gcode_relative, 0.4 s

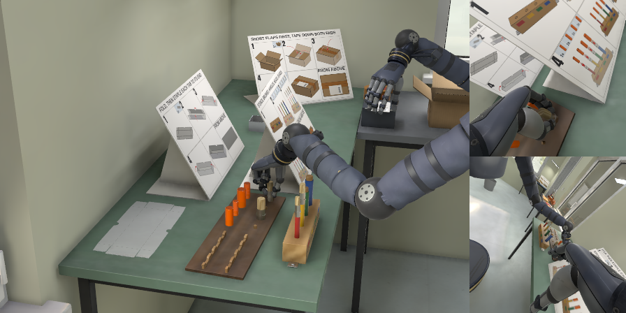R 370 -301 1023, 6 20 -98, 28 94 21, 96, tips 15 -12 123, 21 106 124, 4 106 125, -13 107 122, -28 104 102. L 634 -26 837, 0 0 -100, -87 50 0, 9, tips 15 -35 124, 24 -59 125, 6 -59 125, -10 -40 60, -21 -40 55. Base. Camera 175 1544 1618, 31 -87 -38, -94 -34 0

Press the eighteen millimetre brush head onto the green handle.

T2 G91 G1 X-1.3 Y0.2 Z16.6 A0.0 B0.0 C0.0 S0.0
T2 M100 (thumb) -1.1 11.0 4.5
T2 M100 (index) 0.7 -5.2 2.1
T2 M100 (middle) 0.7 -5.3 2.3
T2 M100 (ring) 0.1 -1.1 -1.5
T2 M100 (little) -1.0 -0.8 -2.7
